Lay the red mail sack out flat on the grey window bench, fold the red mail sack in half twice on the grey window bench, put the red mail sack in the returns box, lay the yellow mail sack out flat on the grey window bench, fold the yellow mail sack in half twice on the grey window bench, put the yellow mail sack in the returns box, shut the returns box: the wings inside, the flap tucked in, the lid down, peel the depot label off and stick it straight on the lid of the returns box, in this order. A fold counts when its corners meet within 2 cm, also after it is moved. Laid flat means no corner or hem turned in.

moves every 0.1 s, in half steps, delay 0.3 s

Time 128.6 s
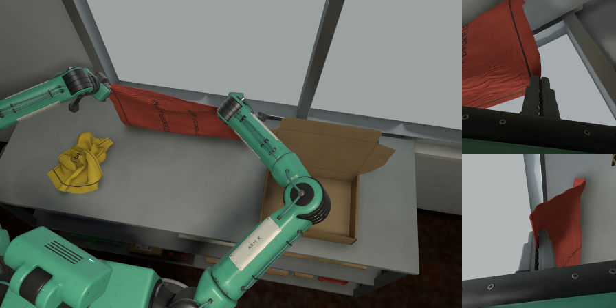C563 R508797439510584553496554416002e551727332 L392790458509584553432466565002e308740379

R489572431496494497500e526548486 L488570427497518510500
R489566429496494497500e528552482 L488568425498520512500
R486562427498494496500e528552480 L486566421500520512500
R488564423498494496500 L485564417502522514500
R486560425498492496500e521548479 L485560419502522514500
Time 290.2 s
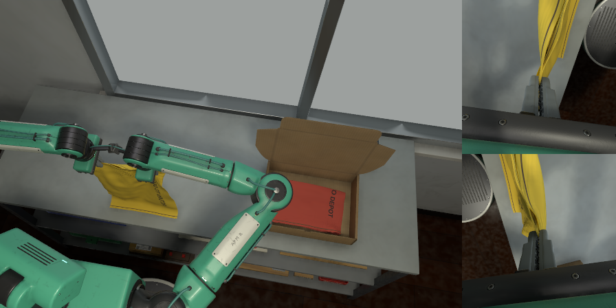C563 R444788382503599517514483598002e531751347 L399788389502599517485517403003e305730380

R509584557504500499500 L507584556504500499500
R507588552506500499500 L506586550506500499500
R505592538512500498500e492562501 L505592538512500498500
R505594522518500498500e497562494 L503594522518502498500
R502592498524500497500e504554487 L500592498524502495500
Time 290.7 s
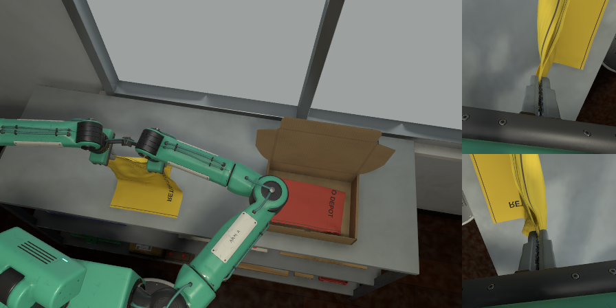C563 R447810398503598517514482597002e529763349 L401810405502598518485518403003e309742384

R497586476528500496500 L497586476528500494500
R494576456528500496500 L494574456528500496500
R491564445526500497500 L493564444526500497500
R490552441520500497500e503526490 L490552441520500497500e506540503
R493542442514500498500e500532488 L491542443514500498500e508534499
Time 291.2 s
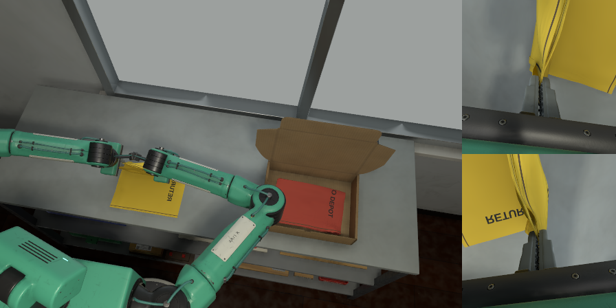C563 R447836399506593536514464592002e531778345 L401835406505593536485536408003e310755386

R494528456508500499500e500532488 L492528457508500499500e506526499
R496518470504500499500e499522492 L496516472506500499500e504518499
R498508486 L498508484
hold
hold
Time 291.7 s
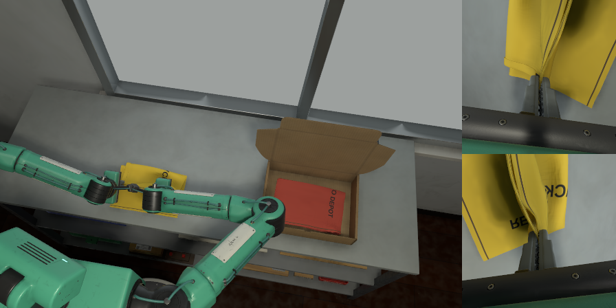C563 R445847386507587549513450586002e531786342 L399847393507587549486549414003e312764386

hold
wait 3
R499504494 L499504496
R498512488 L499512490
R500524482 L498526482
R499534476 L499536476
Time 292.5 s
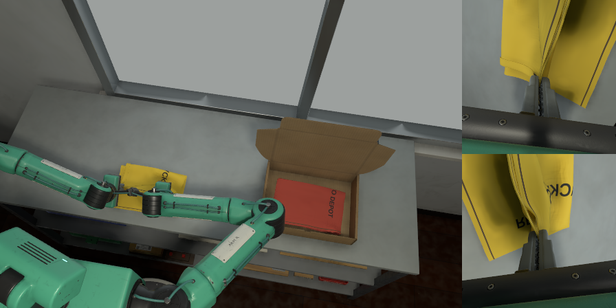C563 R445848385507587549513450586002e531787341 L399847392507587549486550414003e312764386

R499538474 L499538474
R499538474 L499536474500498498500
R497528480 L499528480
R498518486 L498518486
L499508492
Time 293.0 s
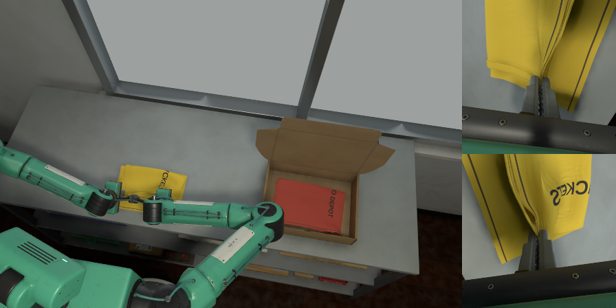C563 R445856380507587549513450586002e531793339 L399856387507587549487550414003e314772386

R500502498
R500500498
hold
L498500500500500500511
hold
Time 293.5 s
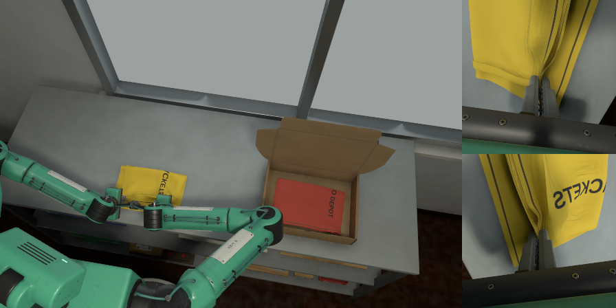C563 R444860377507587549513450586003e531794338 L399859384508587549487550414003e315775386

hold
hold
L502498498
L508498497e515496504
L514498498
L518498498
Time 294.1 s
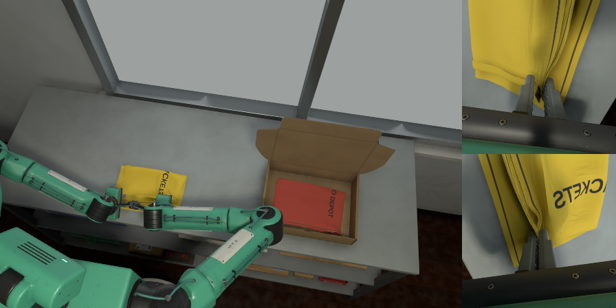C563 R444860377507587549513450586003e531794338 L399860384508587549487550414014e315775386

L516498498
L510500497
hold
hold
L500498498500500500486
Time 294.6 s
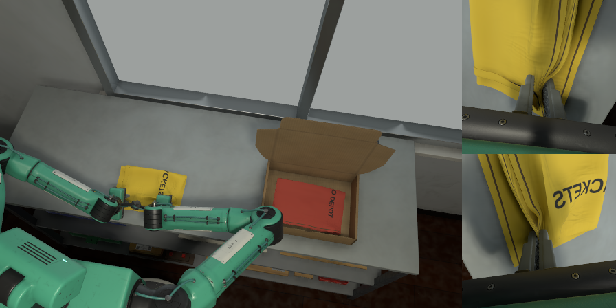C563 R444860377507587549513450586003e531794338 L403860384508587549487550414014e319775387

hold
hold
hold
hold
hold
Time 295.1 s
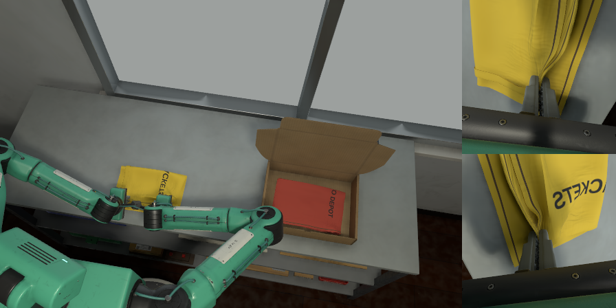C563 R444860377507587549513450586003e531794338 L403859384508587549488550414003e319775387

R500490502498500500500 L498488502496500501500
R501476506494500501500 L499476506494500501500
R502456514490502501500 L502458512488500502500
R503438520484502502500e503450520 L504438518484500502500
R503422526480500503500e501440522 L503422522480500505500
R502410528480500503500 L503410526480500505500
R502400528480500503500e499472510 L504400528478500503500e483428496
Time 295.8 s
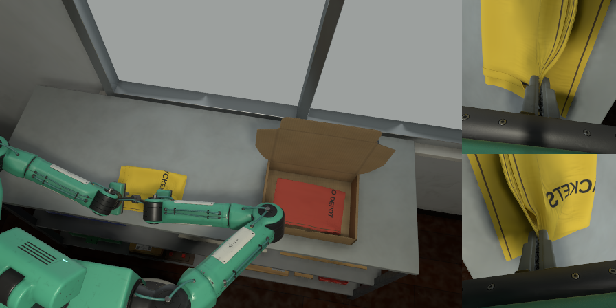C563 R445852380507590542514457589002e532788341 L403851387506591542487543410003e316767387

R504392528480500503500e498440518 L504394528478500503500e485430494
R503390520480500505500e497420523 L503388522480500503500e489436493
R500386514482500502500 L502386512482500502500e491442491
R498386500486500502500 L500386500486500502500e495446491
R499386490490500501500 L499388490490500501500e493448489
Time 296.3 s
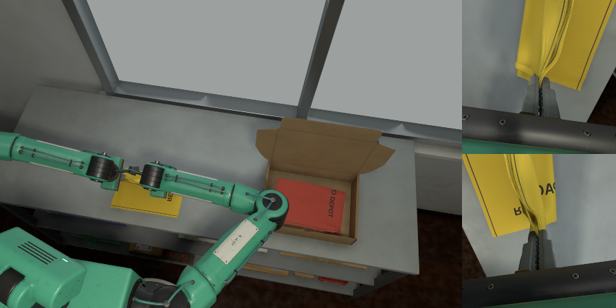C563 R446825388504597524515475596002e532771345 L404824395503597524486524404003e312749386

R497392478490500501500 L497392478490500501500e496450488
R494398467490500501500 L496396468490500501500e496450486
R492406455492500501500 L494406456492500501500
R491414447492500501500e498434496 L493414448492500501500
R491420447492500501500e499428492 L491420447492500503500
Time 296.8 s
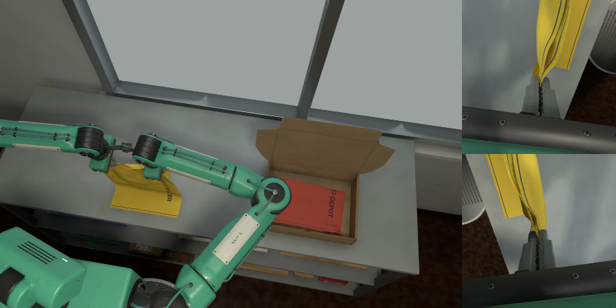C563 R446795385502599514515486598002e531756348 L404794392502599513485513402003e310733382

R492430451492502501500e500432488 L491432449494500503500
R493448461e502440486 L495450460496500501500
R495466474496500501500e501460490 L497466476496500501500
R498484488 L498484488
R499496496 L499494496
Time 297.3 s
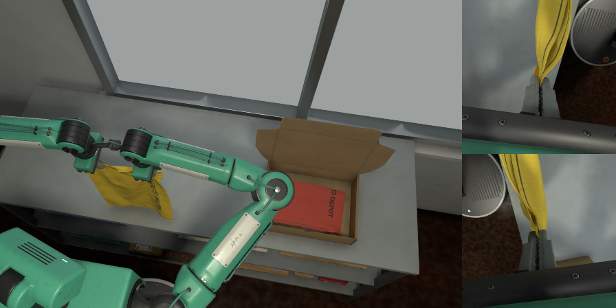C563 R443775373502600508516492598002e531738345 L402775379501600508485508401003e309723378

hold
hold
hold
hold
hold
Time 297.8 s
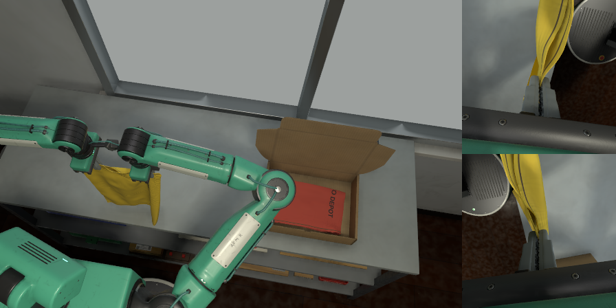C563 R443773371502600507515493599002e531736344 L402773378501600507485507401003e309722378

hold
hold
hold
hold
hold
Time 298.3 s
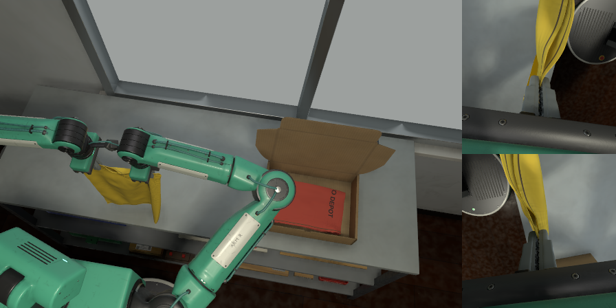C563 R443773371502600507515493599002e531736344 L402773378501600507485507401003e309722378

hold
hold
hold
hold
hold
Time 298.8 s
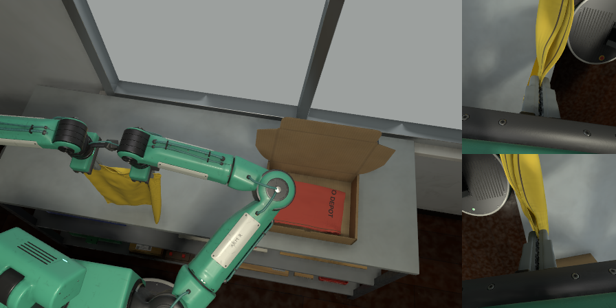C563 R443773371502600507515493599002e531736344 L402773378501600507485507401003e309722378

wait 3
R496506501 L498502500
R493518507 L495504505
R486530518 L484508516
R477536527 L475510527
R464536537500498502500 L464514537
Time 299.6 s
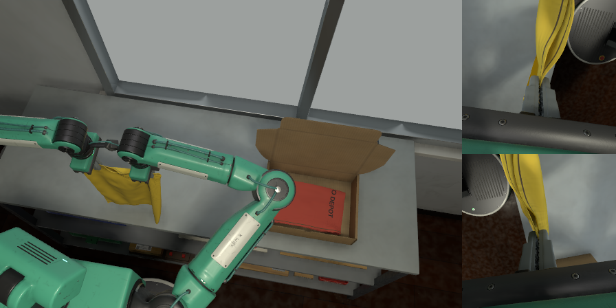C563 R443775372502600507515493599002e530737345 L401773378501600507485507401003e308723378

R455530544 L455514544
R453524544 L454512546
R457518542 L459510542
R470510532 L470506530
R482506518 L482502518
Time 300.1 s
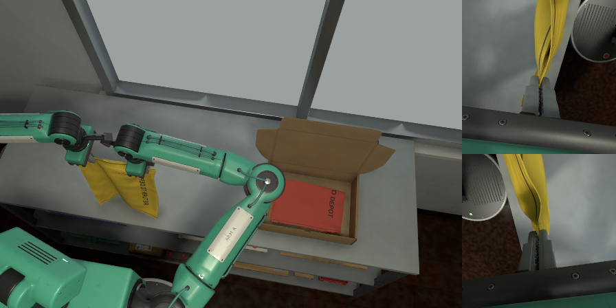C563 R435784382501600507515493599002e521742353 L393777388501600507485507401003e299729376

R493502507 L495500507
hold
L501498496
hold
hold
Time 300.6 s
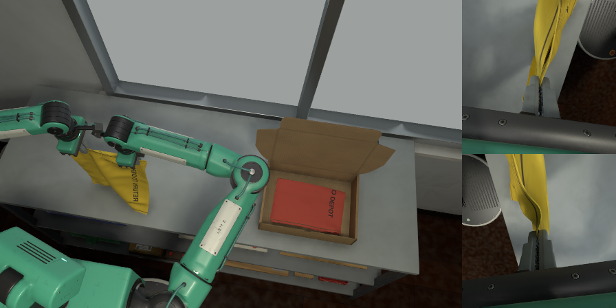C563 R428786389501600507515493599002e516743357 L387778395501600507485507401003e296731375

hold
hold
hold
hold
hold
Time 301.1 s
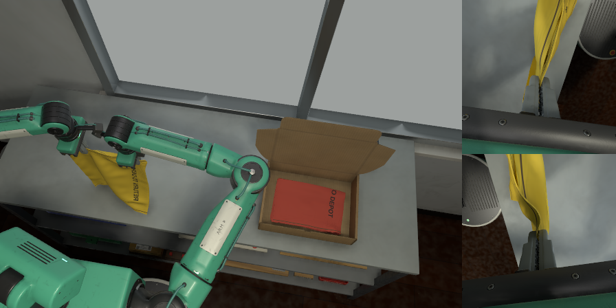C563 R428786388501600507514493599002e516743357 L387778395501600507485507401003e296731375

hold
hold
hold
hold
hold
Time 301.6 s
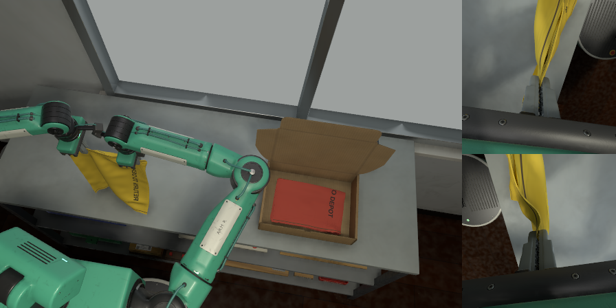C563 R428786388501600507515493599002e516743357 L387778395501600507485507401003e296731375

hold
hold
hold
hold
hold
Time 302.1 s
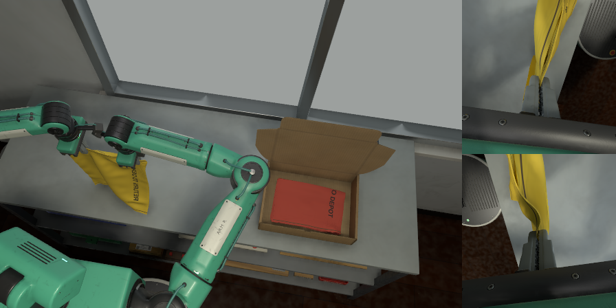C563 R428786388501600507515493599002e516743357 L387778395501600507485507401003e296731375

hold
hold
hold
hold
R506498499 L504504499498502498500e504498501
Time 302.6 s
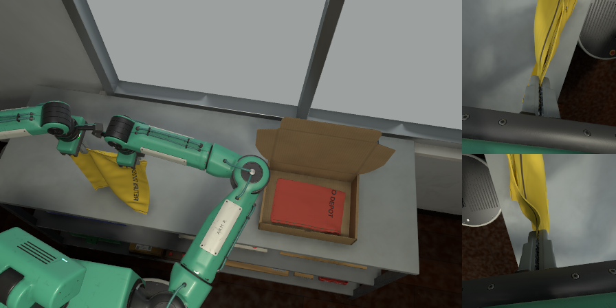C563 R428786388501600507515493599002e516743357 L387778395501600507485507401003e296731375

R512498500498502500500 L510512503e509500505
R523500505496502501500 L519520506496500501500e520510514
R531504508494500501500 L525528509494500501500
R536510511494500501500 L532532512494500501500
R536514513494500499500e519508489 L534534514496500501500
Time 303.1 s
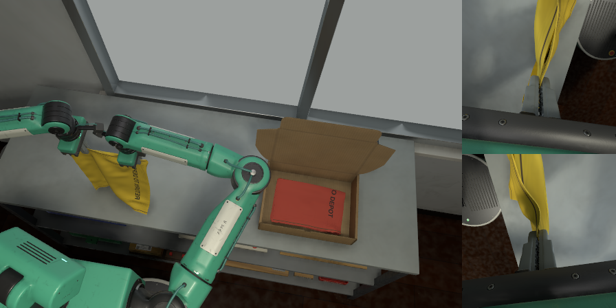C563 R430786389501600506515494599002e518743356 L388780395501600506484506401003e297731376

R536518513496500499500e519510489 L534532514496500501500
R532518512498500500500e519514489 L530526514
R523516509498500500500 L523518509498500500500
R513510504498500500500 L515510504
R506502501 L506504499
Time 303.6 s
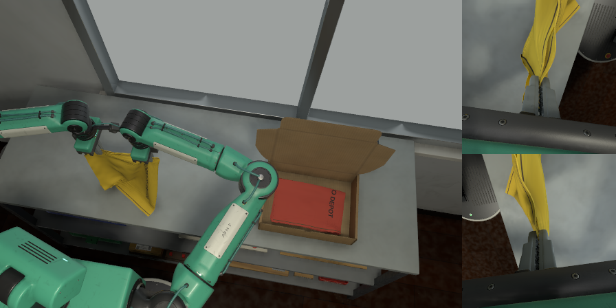C563 R439790393501600501515499599002e523746352 L397789399501600500485501401003e306735382

L500500498
hold
hold
hold
hold
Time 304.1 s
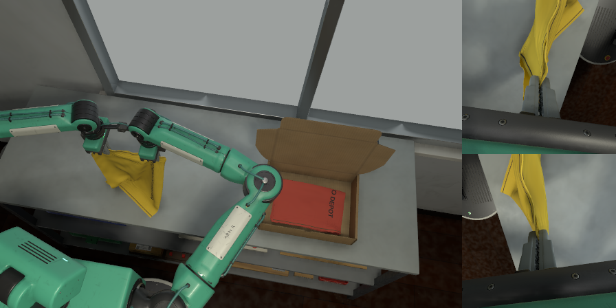C563 R442793394500600500515500599002e525747352 L400792401500600500485500401003e308736383

hold
hold
hold
hold
hold
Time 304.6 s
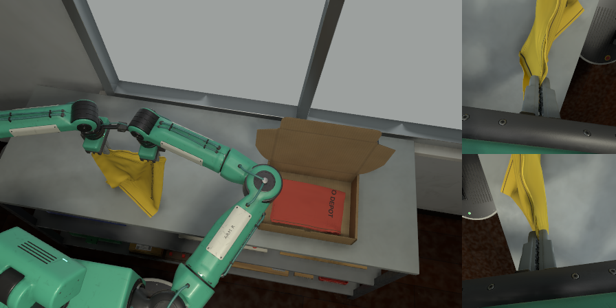C563 R442792394500600500515500599002e525747352 L400792401501600500485500401003e308736383

hold
R501498506498500500500 L501498506498500500500
R500498518 L502498518
R503496538496500501500 L503498536496500501500
R505496552496500501500 L505496552496500501500
R506496562494500501500 L506496562494500501500
R508496563494500501500 L507498566494500503500e538506513
R507498566494500501500 L507500566494500503500e544506514
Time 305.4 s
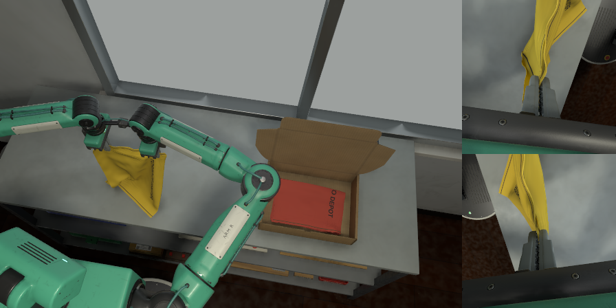C563 R443792400500600498515502599002e521748354 L400792407500600497485498401003e311738384

R508502563494500501500 L508502561492498501500e546508514
R508504559492500501500 L506504558492500501500
R505506554492500501500 L505504554494500501500
R503504538494500501500 L503504540494500501500
R503500524 L501502524
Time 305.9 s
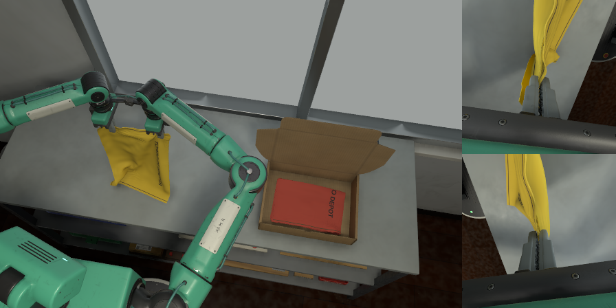C563 R445792419499600490515510598002e511749360 L402792425499599490485490402003e322740387

R501498510 L501498508
hold
R499498496500500500500
L500498498
hold
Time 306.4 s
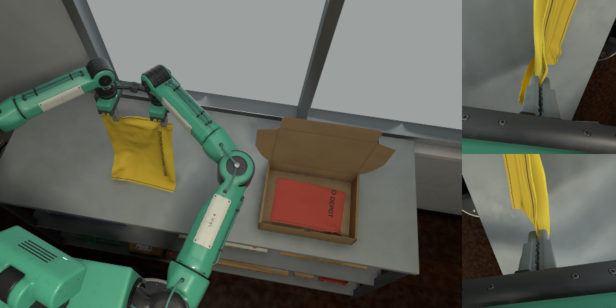C563 R445794427498599486515514598002e506749363 L403793433498599486485486402003e327741388

hold
hold
hold
hold
hold
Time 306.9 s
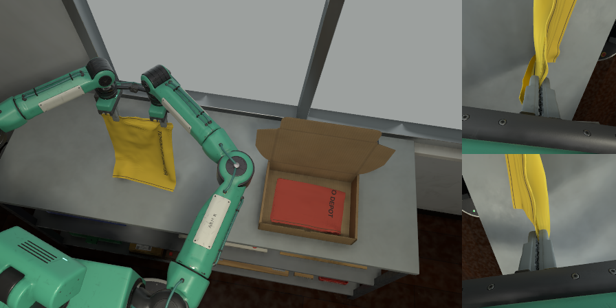C563 R445794427498599486515514598002e506749363 L403793433498599487485486402003e327741388

hold
R500488502504500499500 L500488502502500500500
R501474508508500499500e494484501 L501476508506500499500
R502458514514500498500e492470501 L502458514514500498500
R503446520520500497500 L503446520520500497500
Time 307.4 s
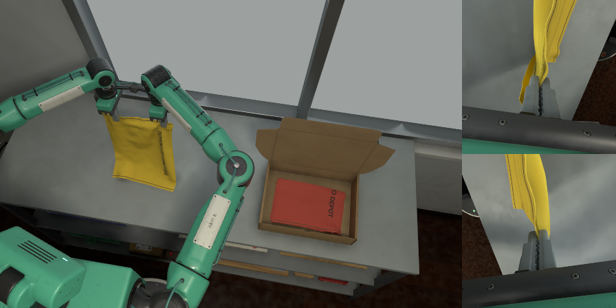C563 R445793427498599487515513598002e506749363 L403792434498599487485487402003e327741388

R504436528524500497500 L502438530524500497500e505464493
R503436538528500496500 L503438538528500496500
R504444548529500494500 L504444548530500496500
R505454554531500494500 L505454556532500496500
R505462556530500496500 L505462556530500496500
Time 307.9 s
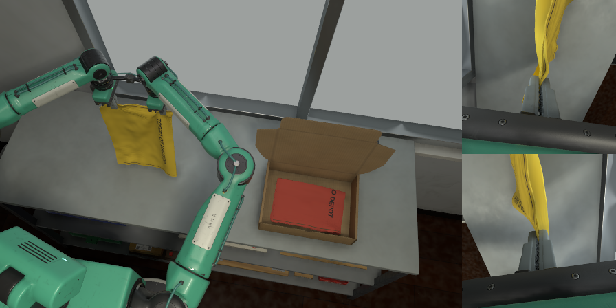C563 R446779435501600506515494599002e506740361 L404779441501600506485506401003e326732386

R507468552528500496500 L506470550528500496500
R505476536522500497500 L505478536522500497500
R503484522514500498500 L503484524514500498500e510492499
R501492508508500499500 L501490510508500499500
hold
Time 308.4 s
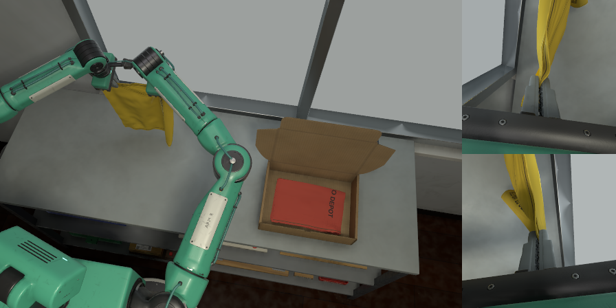C563 R448770449505595531514469594002e504736361 L406770455504595530486531406003e327729386

hold
R500498498
hold
hold
hold
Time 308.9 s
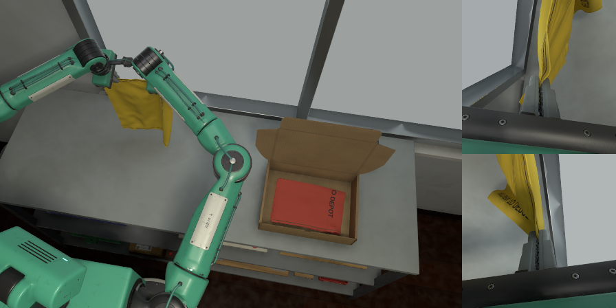C563 R448769451505594534514466593002e504736361 L406769457505594533486534407003e327728385

hold
hold
hold
hold
hold
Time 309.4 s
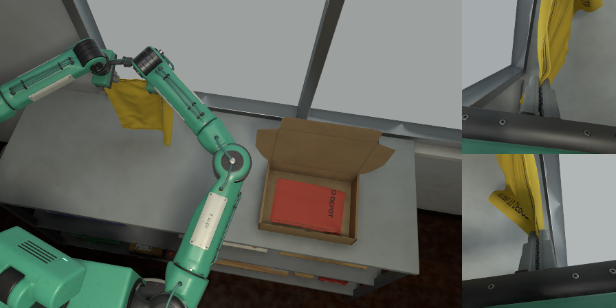C563 R448769451505594534514466593002e504736361 L406769457505594533486534407003e327728385

hold
hold
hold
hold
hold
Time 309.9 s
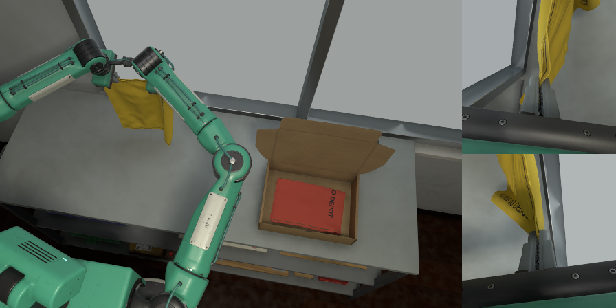C563 R448769451505594534514466593002e504736361 L406769457505594533486534407003e327728385

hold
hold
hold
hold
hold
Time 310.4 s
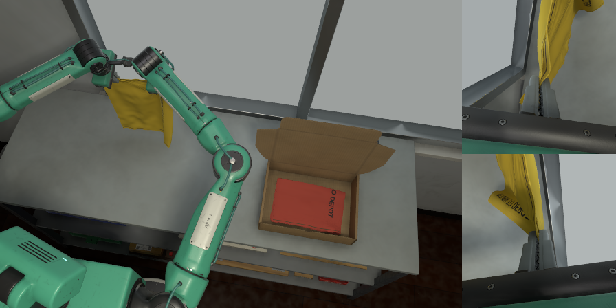C563 R448769451505594534514466593002e504736361 L406769457505594533486534407003e327728385

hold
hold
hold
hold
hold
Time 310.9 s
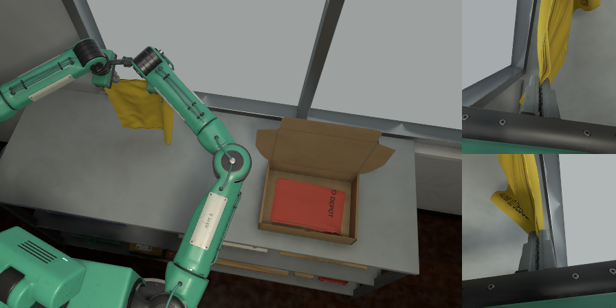C563 R448769451505594534514466593002e504736361 L406769457505594533486534407003e327728385

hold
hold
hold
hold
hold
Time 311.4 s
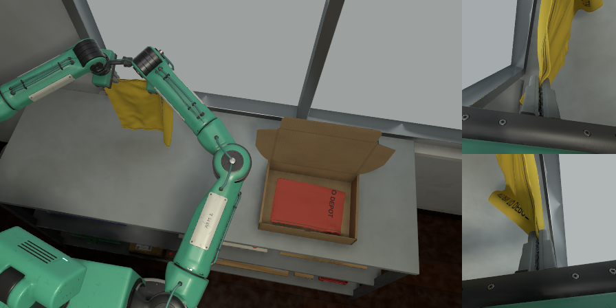C563 R448769451505594534514466593002e504736361 L406769457505594533486534407003e327728385

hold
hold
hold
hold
R504502503502500500500 L504498503502500500500
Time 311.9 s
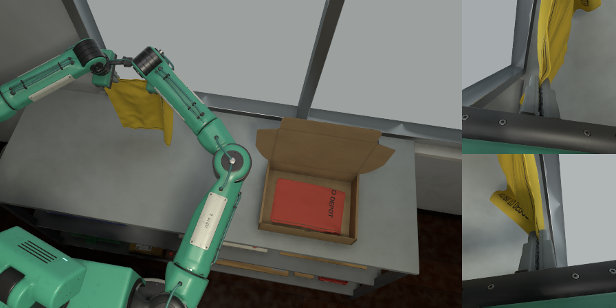C563 R448769451505594534514466593002e504736361 L406769457505594533486534407003e327728385

R511506511506500499500 L511500511506500499500
R523514521510500499500e504508501 L521502521510500499500
R530520532512500498500e504512501 L530502532514500498500
R535524538514500498500e504518503 L535502538516500498500
R535526540516500498500 L535504538516500496500
R527524537516500498500 L527506535514500496500
R514524528512500498500 L514508528512500498500
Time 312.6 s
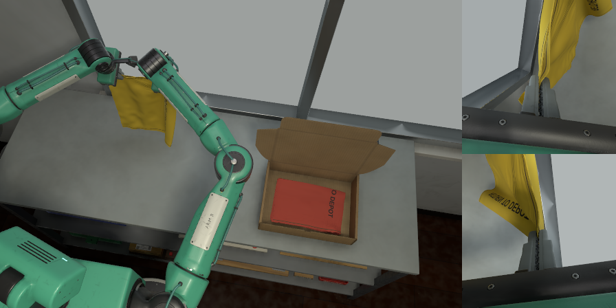C563 R453773457506592540514460590002e506738361 L411769463506591540486541410003e334729386

R494526519508500497500 L494516519508500499500
R475526511 L477520511506500499500
R462522503502500500500 L464520503
R457518496 L457518496
R455512492 L454514490
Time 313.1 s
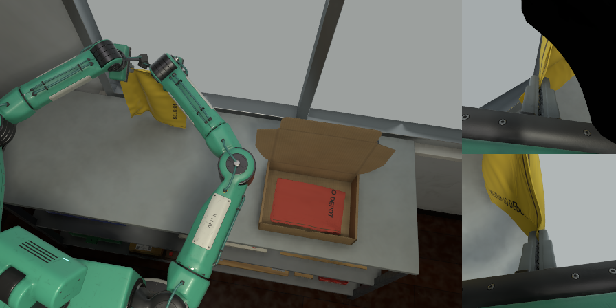C563 R457781465507587549513451586002e505743362 L415773472507587549487549414003e336732387

R452508488 L452508488e459504495
R454504488 L452504488e461500493
R458504487 L458502487
R468502490 L468502490
R479502493e481498507 L481500494
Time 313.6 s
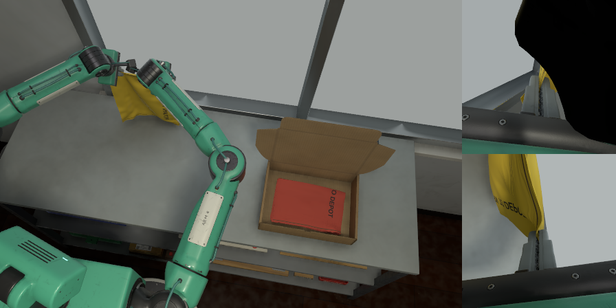C563 R445785465507587549513450586002e499745365 L403778471507586550487550415003e323734386

L493500495
L499498496
hold
R501496496
hold
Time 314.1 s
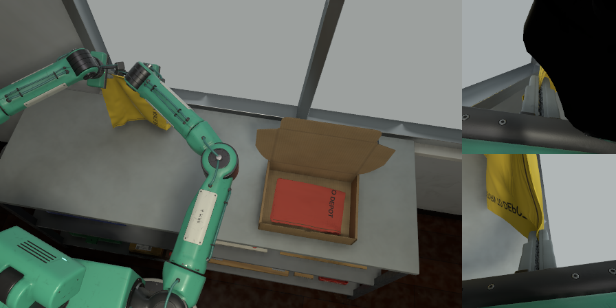C563 R438786463508587549513450586002e496744366 L397779469507587549487550414003e319734385

hold
hold
R501496496
hold
hold
